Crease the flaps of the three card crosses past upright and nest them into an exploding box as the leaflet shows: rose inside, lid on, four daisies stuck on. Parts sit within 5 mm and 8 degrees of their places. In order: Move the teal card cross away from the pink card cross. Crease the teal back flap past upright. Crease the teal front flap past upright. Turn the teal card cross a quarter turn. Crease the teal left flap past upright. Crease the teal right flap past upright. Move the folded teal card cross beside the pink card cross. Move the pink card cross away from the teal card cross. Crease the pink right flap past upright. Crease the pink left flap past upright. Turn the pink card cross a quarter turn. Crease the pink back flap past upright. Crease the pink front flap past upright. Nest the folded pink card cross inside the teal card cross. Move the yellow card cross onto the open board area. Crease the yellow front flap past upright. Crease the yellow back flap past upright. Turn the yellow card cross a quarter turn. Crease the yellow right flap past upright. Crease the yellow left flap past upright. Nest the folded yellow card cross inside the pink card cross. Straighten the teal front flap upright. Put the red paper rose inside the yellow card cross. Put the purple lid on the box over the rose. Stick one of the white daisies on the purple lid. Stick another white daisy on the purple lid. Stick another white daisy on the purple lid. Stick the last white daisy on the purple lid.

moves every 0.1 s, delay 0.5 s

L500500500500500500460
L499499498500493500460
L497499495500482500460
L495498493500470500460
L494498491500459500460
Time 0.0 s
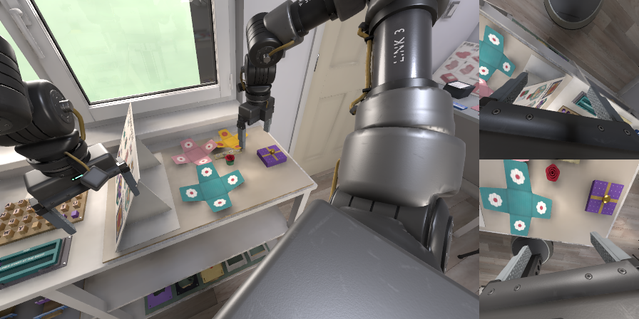C542 R515599386500600500570500571110e561496356 L435588311500600500429500429110e420489252 E454543

L494498490500453500460
L493497488500451500460
L492497487500451500470
L491497485500451500500
L490496485500451500500e484501488
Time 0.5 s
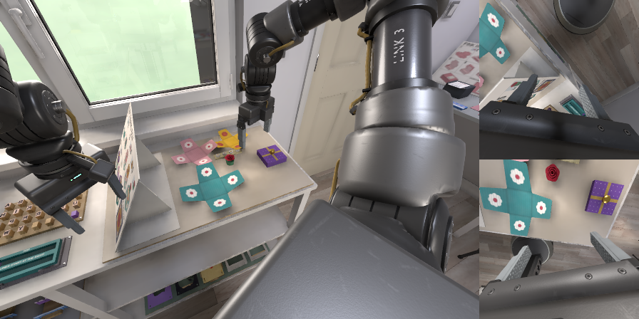C542 R515599386500600500570500571110e561496356 L434587309500600500455500411070e417490251 E454543

L490496485500452500500
L490496484500452500500
L491496484500451500500
L490496485499451500500
L490496485499450500500
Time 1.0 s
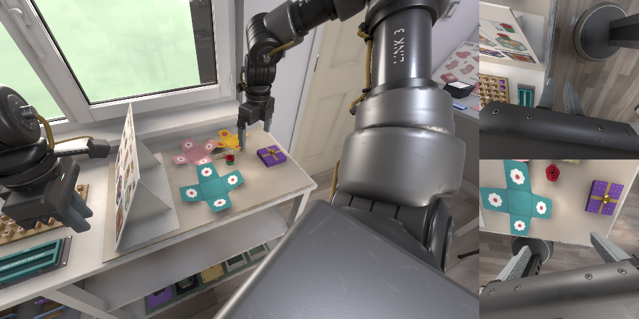C542 R515599386500600500570500571110e561496356 L429585302500600500550500414018e406492246 E454543

L491497485500451500500e487502487
L491497485500452500500e488501486
L491496484500451500500e488502486
L490496484500451500500e488503487
L490496485500451500500e488502486
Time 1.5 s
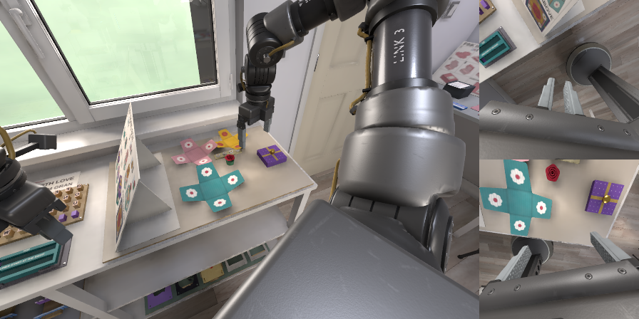C542 R515599386500600500570500571110e561496356 L424583295500600500597500477018e399494240 E454543

L490496485500451500500
L491496485499451500500
L491497485499452500500
L491497486500451500500e493500485
L492497487500451500500e499492484
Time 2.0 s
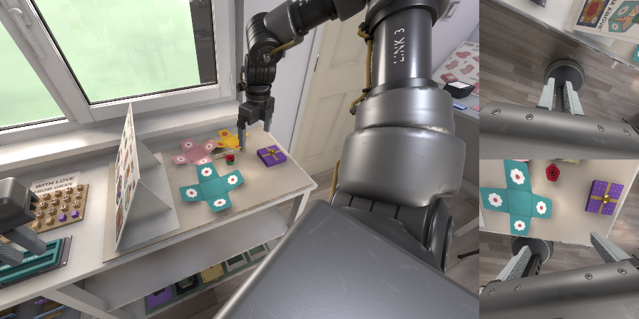C542 R515599386500600500570500571110e561496356 L419581286500600500573500568018e390495231 E454543

L493497489500451500500e500492486
L494497490500450500500e497498489
L495498492500456500500
L496498494500465500500
L497499496499478500500
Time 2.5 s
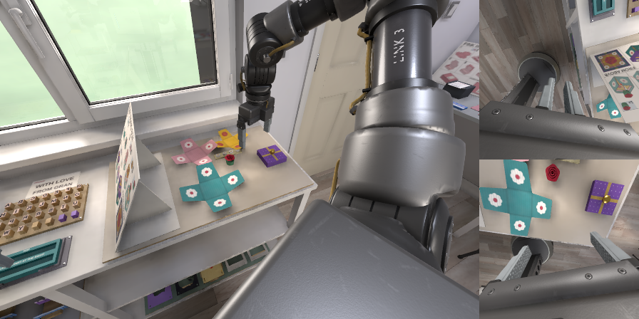C542 R515599386500600500570500571110e561496356 L414580278500600500493500600018e386495224 E454543

L499500498499491500500
L500500500500498500500
hold
hold
hold
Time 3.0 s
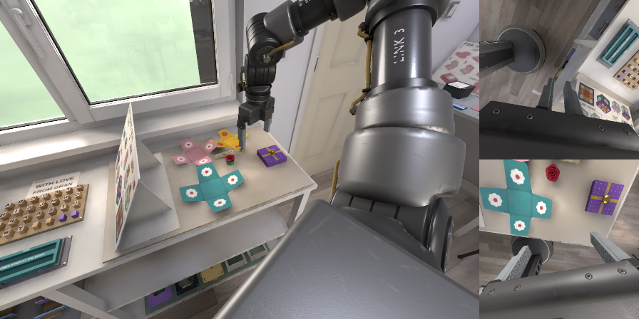C542 R515599386500600500570500571110e561496356 L411579275500600500432500573018e384495220 E454543

R501499500
R504498500500501501500
R507497501500502502500
R509497502500503502500
R511496502500503503500
R513496501499503504500
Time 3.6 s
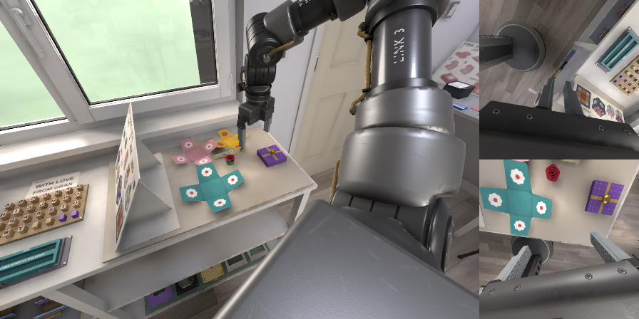C542 R515599386500600500570500571110e561496356 L411579275500600500429500570018e383496220 E454543

R515497501499504504500
R516497500499504505500
R516498499499504506500
R516500498498504507500
R515502497497505507500
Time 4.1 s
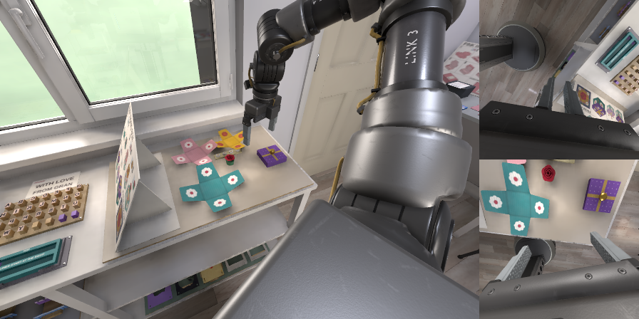C542 R521597387495600500573504568110e570497355 L411579275500600500429500570018e383496219 E454543

R513504495497504508500
R510506493496503509500
R507508490496502510500
R503509489495502510500
R498511487494500511500e528535498
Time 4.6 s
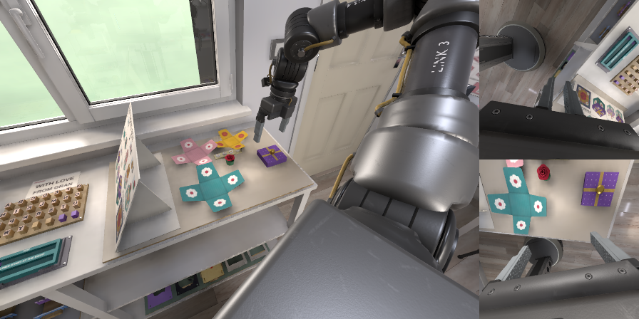C542 R528597386485599498577513562110e583502352 L411579275500600500429500570018e383496220 E454543

R492513485494499512500e525542500
R485513483494497512500e519544503 L500500500
R479512481494495513500e513545505
R473511479494494513500e508545507
R467509477494492513500e501548511
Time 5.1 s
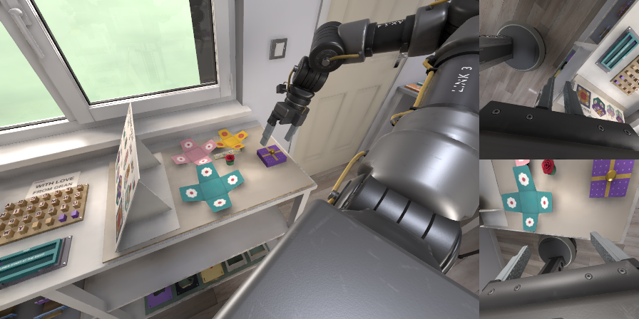C542 R532601381465593490575534556110e603518349 L411579275500600500429500570018e383496220 E454543

R463506476495489513500e494546514
R458502474496487513500e486543517
R456499471497486512500e481539518
R454494469498484511500e473534521
R453490468499483511500e466528524
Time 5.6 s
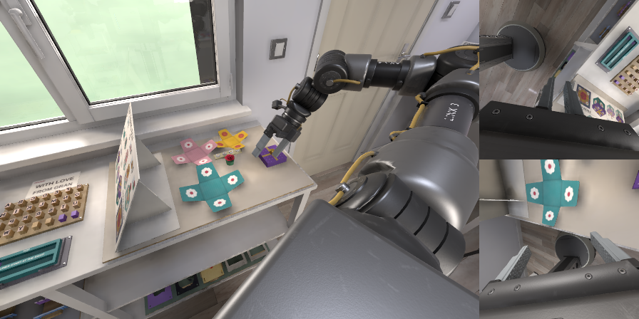C542 R521607372447582478561554557110e609537350 L411578275500600500429500570018e383495219 E454543

R454486466500481510500e460522524
R456484463502480509500e456514524
R459482463504479508500e452507523
R463481464506479507500e450500521 L500500499
R467480463507479506500e449492519
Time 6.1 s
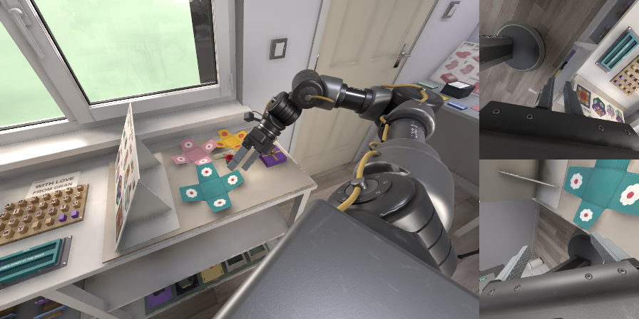C542 R498607357439568459531568566110e601559359 L411578275500600500429500570018e383495219 E454543

R473480464509479505500e449484517
R477481465510479503500e448476513
R482484468512480502500e450471509
R486485471513480501500e452464506
R490487475514482500500e456461501
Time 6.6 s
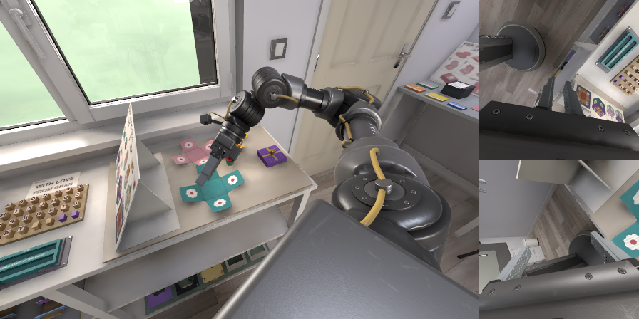C542 R475597336450563440491565576110e572565374 L411579274500600500429500570018e383496219 E454543

R493488478515483500500e459457496
R496490482515484499500e463457493
R498492486516486498500e466455489
R499493490516487498500e470455486
R501493493516489497500e474457484
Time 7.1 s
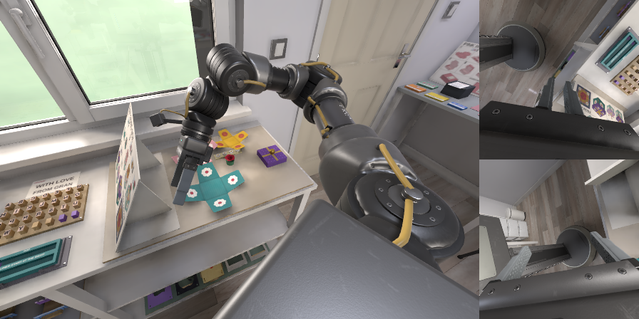C542 R466589322469574440463549579110e550553378 L411579274500600500429500570018e383496219 E454543

R502493497515490497500e478459482
R503494499515491497500e481460480
R503494501514493497500e484463479
R503494503514494497500e487467480
R503494504513495498500e490470480
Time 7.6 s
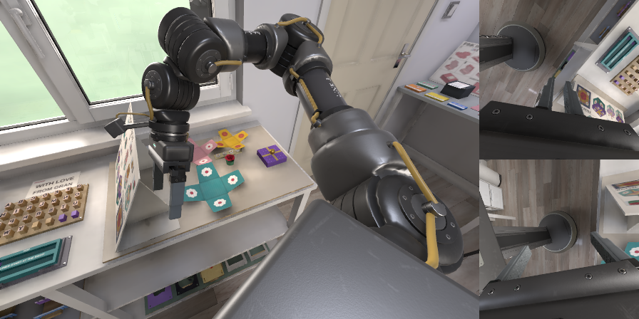C542 R464585314486589458443527577110e531529374 L411579274500600500429500570018e384496220 E454543

R503495504511496498500e492473481
R503495505510497498500e494477483
R503495505508497498500e495482484
R503496504507498498500e496485487
R502496503505499499500e497488489
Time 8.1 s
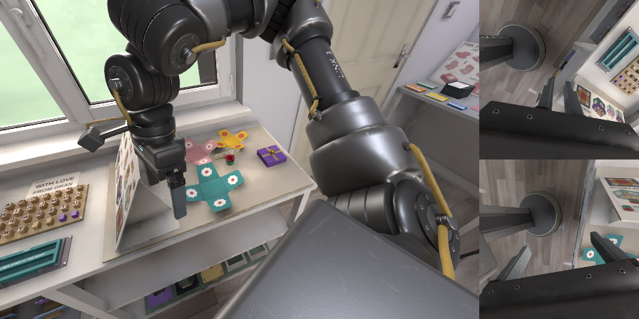C542 R466581314495598482433511573110e521509364 L411579274500600500429500570018e383495220 E454543

R501497503504499499500
hold
R500500501501500500500
R500500500
hold
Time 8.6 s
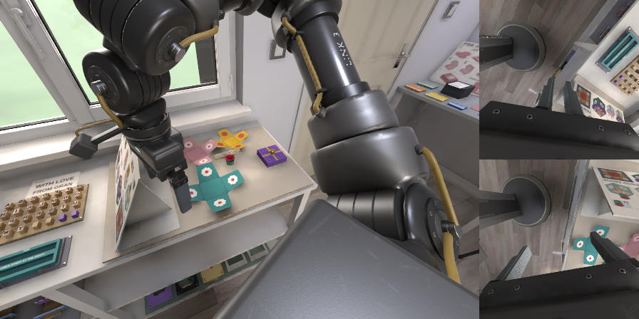C542 R467579317499600497430502571110e518498355 L411578274500600500429500570018e383496219 E454543

hold
B500500499
B500500494
B500500486
B500500477
B500500469
R502500501 L501500501 B500500462
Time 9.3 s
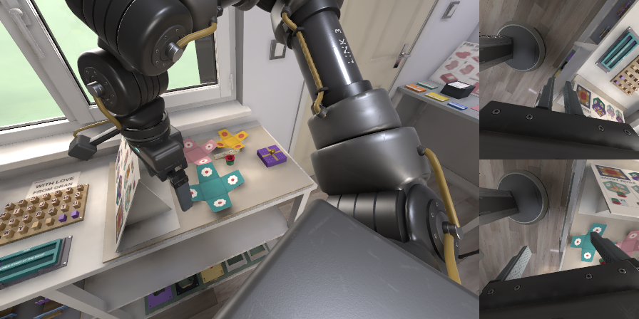C542 R468579317500600500429500571110e518496353 L411579274500600500429500570018e383496220 E454543

L501500501 B500500456
B500500451
B500500443
B500500437
B500500433
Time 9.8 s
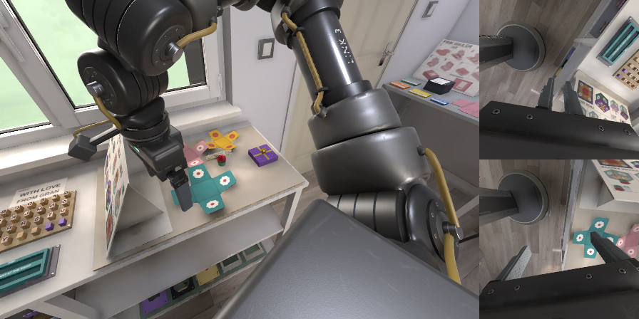C542 R468579317500600500429500571110e520496353 L411579274500600500429500570018e383496222 E454543

L501499501 B500500430
B500500424
L501500500 B500500421
R501500500 B500500420
B500500418
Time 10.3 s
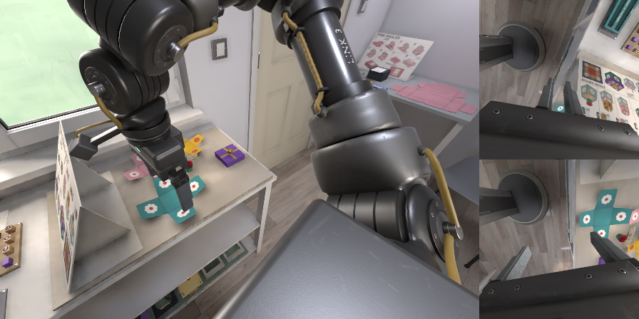C542 R468579317500600500429500571110e518496354 L411579275500600500429500570018e384496220 E454543

B500500417
B500500417
B500500419
B500500421
B500500422
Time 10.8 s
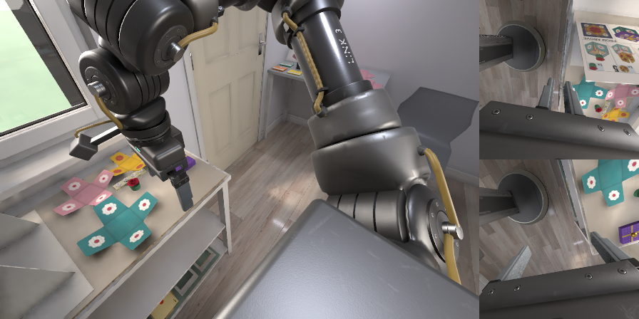C542 R468579317500600500429500571110e518496353 L411579275500600500429500570018e384496220 E454543

B500500425
B500500428
B500500434
B500500438
B500500444
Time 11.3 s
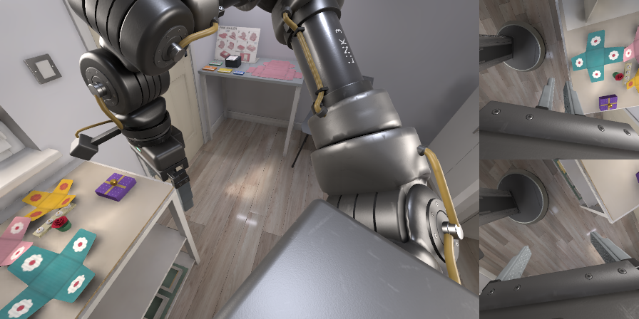C542 R468579317500600500429500571110e518496353 L411579275500600500429500570018e384496220 E454543

B500500449
B500500457
L499500499 B500500464
B500500471
R499500499 B500500478
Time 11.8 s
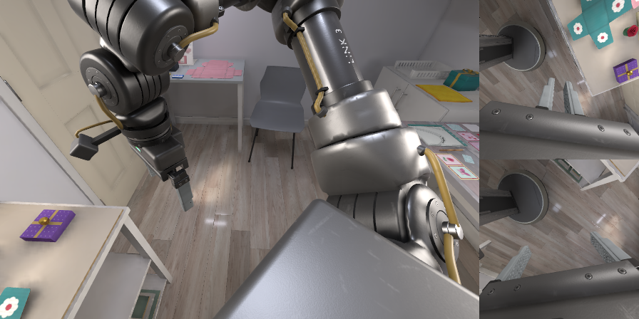C542 R468579317500600500429500571110e521496353 L411579275500600500429500570018e383496223 E454543

B500500486
R499500499 L500500499 B500500494
B504500493
B511500484
B520499469
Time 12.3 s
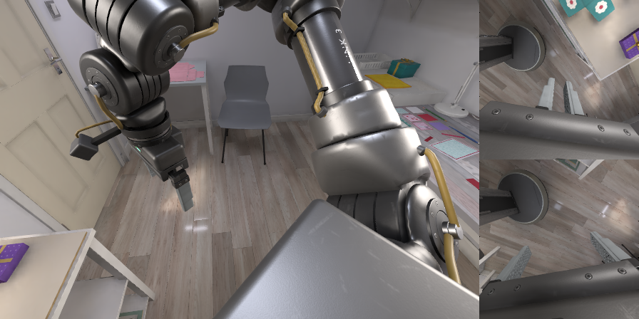C542 R468579317500600500429500571110e519496353 L411579275500600500429500570018e383496221 E454543

R499501504 L499501504 B529499456
B536498446
R500501503 B542498437
L500500502 B546497431
B548497427
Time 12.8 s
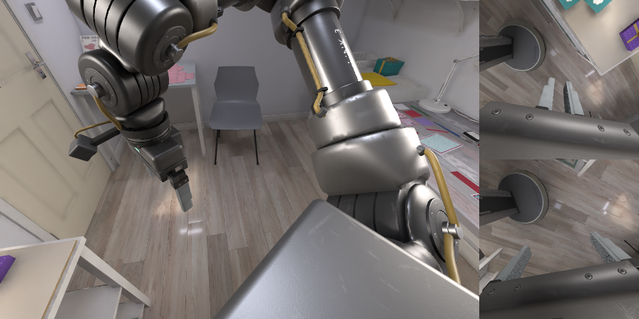C542 R467578317500600500429500571110e518496355 L411578275500600501429499570018e382496224 E454543

R501500501 B548497427
B546497430
B543497435
B538498443
B531498454
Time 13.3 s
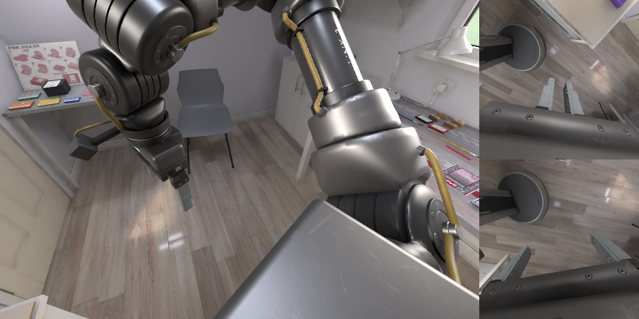C542 R468579317500600500429500571110e518496354 L411579275500600500429500570018e384496220 E454543

L501499497 B523499465
B514499480
B506499493
R500499497 L500499496 B506499507
B513500521
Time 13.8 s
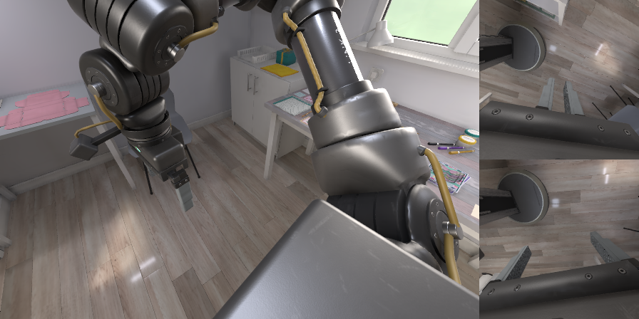C542 R468579317500600500429500571110e518496353 L411579275500600500429500570018e384496219 E454543

R497500500 B523500536
B532501548
L496502502 B539502560
R497501500 B544502569
B547503572
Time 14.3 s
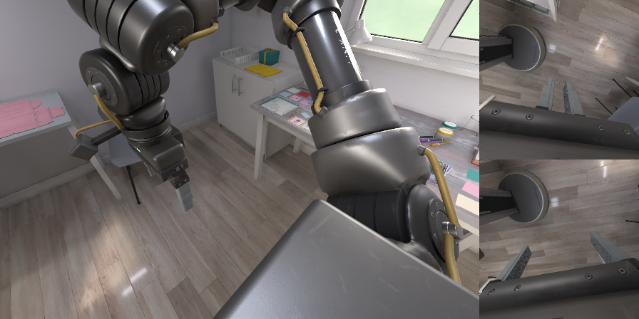C542 R468579317500600500429500571110e517496354 L411578275500600500429500570018e383496220 E454543

B549503576
L499500499 B549503575
R499500500 B547503571
B543503567
L500500499 B536502557
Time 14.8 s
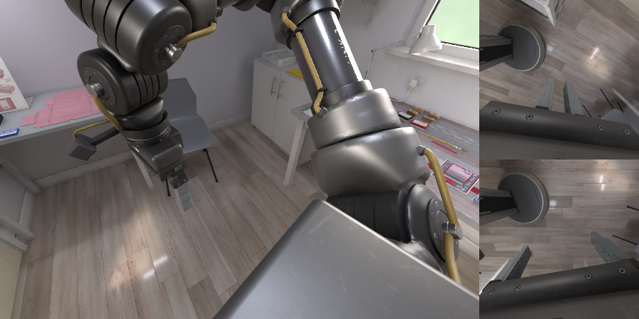C542 R467579317500600500429500571110e511496355 L411579274500600500429500570018e382496217 E454543

B530502547
B522501534
R503499500 B513501518
L503499500 B505501507
R504499500 L504499500 B500501507
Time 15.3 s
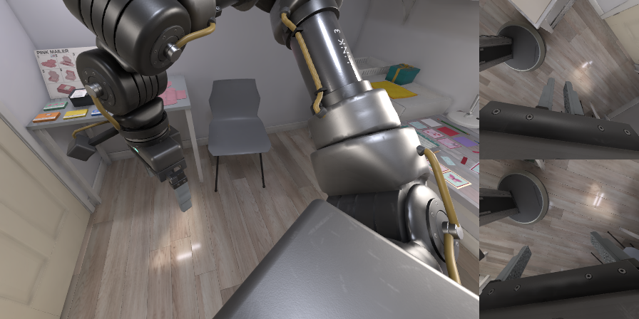C542 R467579317500600500429500571110e518496352 L411579274500600500429500570018e384496218 E454543

L503499500 B499501515
B500501527
L497500499 B500501538
R497501499 B500501547
L499500498 B500501555
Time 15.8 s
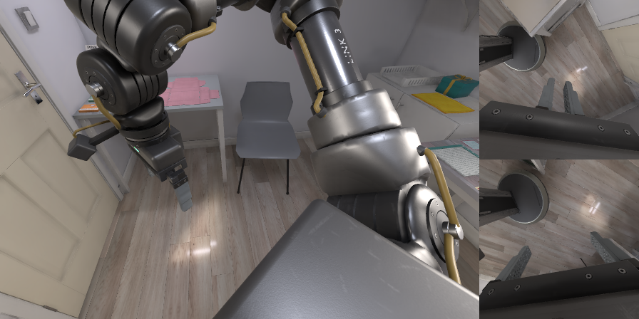C542 R468579317500600500429500571110e518496353 L411579274500600500429500570018e384496218 E454543

R500499498 B500501561
B500501568
B500501573
B500501577
B500501578
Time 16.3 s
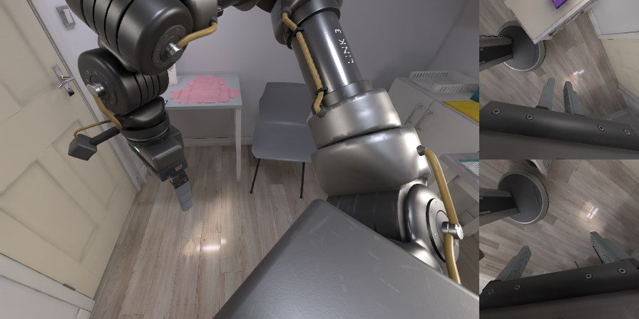C542 R468579317500600500429500571110e515496353 L411579274500600500429500570018e384496216 E454543

R500500499500499500500 B500501579
B500501579
B499501577
B499501573
B499501569
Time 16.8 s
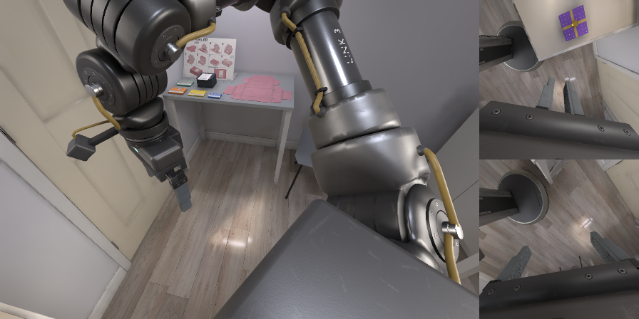C542 R467579317500600500429500571110e514496353 L411579274500600500429500570018e384496215 E454543

B500501563
B500501556
R501500501 B500501546
B499501537
B499501529
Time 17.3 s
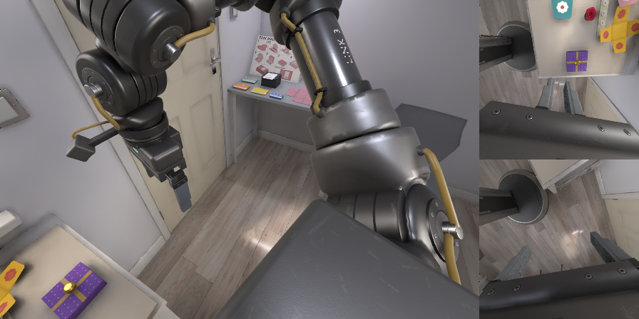C542 R467579317500600500429500570110e517496353 L411579274500600500429500570018e383496219 E454543

L502499501 B499501520
R501500500500501500500
R501500501
hold
L501500501
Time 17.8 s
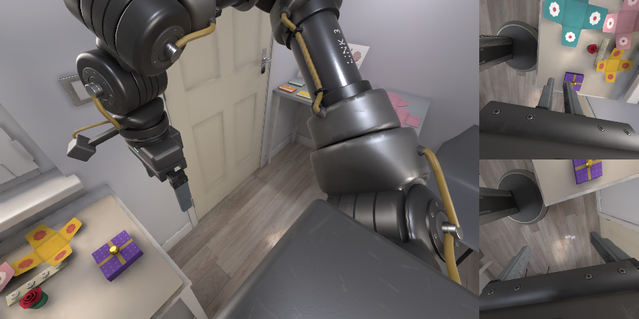C542 R467579317500600500429500570110e518496353 L411579274500600500429500570018e384496219 E454543

hold
hold
hold
hold
B500500500
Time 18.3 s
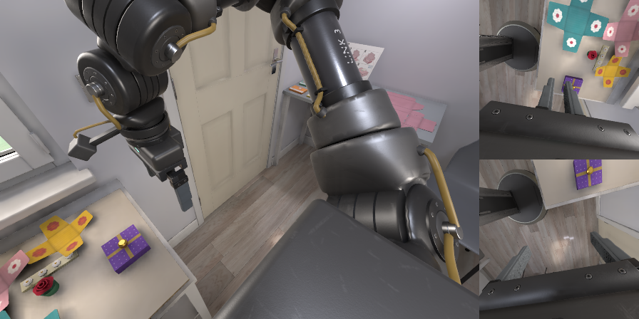C542 R467579317500600500429500571110e517496353 L411579274500600500429500570018e383496219 E454543

E514502
E541506
E575512
E605517
E622519
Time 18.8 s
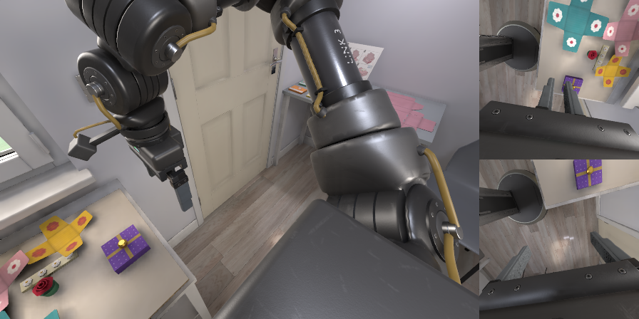C542 R467579317500600500429500571110e517496353 L411579274500600500429500570018e383496220 E454543

E622519
E605516
E574512
hold
hold
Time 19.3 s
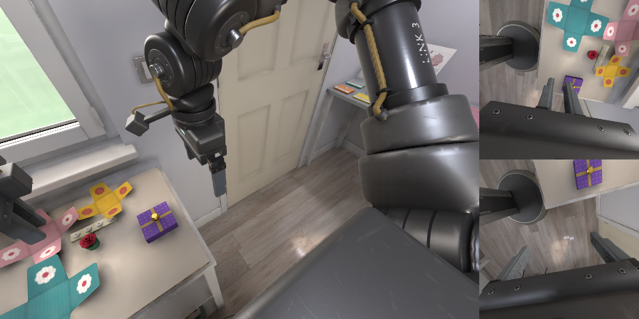C544 R490578324500600500450500587110e548495346 L425578297500600500450500586018e384495251 E469545

hold
hold
hold
hold
hold
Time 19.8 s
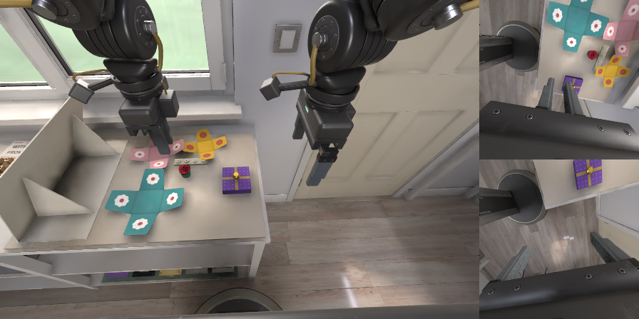C549 R536577318500600500499500600110e597494309 L466577328500600500499500600018e407494308 E499550

L494509505500507500540
L488520511500514500540
L482529516500520500540
L479533519500524500540
L478535519500525500540
L478536519500526500540
L478536519501526500537e489521508
